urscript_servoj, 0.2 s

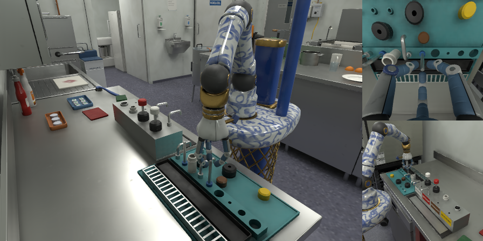R joints -16 31 7 91 -4 58 -26, 528 177 1023, 0 0 -100, 65 76 0, 21, tips 0 -18 147, 16 9 146, -16 9 146. Torso joints 586. Base. Camera 993 511 1429, -64 -63 -43, -70 72 -1
servoj([-0.2761, 0.5490, 0.1144, 1.5822, -0.0652, 1.0131, -0.4496])
rq_move(218)
set_thumb([0.000, -0.018, 0.147])
set_index([0.016, 0.009, 0.146])
set_middle([-0.016, 0.009, 0.146])
set_torso([0.586])
set_base([0.000, 0.000, 0.0000])

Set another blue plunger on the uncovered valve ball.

servoj([-0.2775, 0.5748, 0.1125, 1.6044, -0.0691, 0.9636, -0.4464])
rq_move(231)
set_thumb([0.000, -0.017, 0.147])
set_index([0.015, 0.008, 0.146])
set_middle([-0.015, 0.009, 0.146])
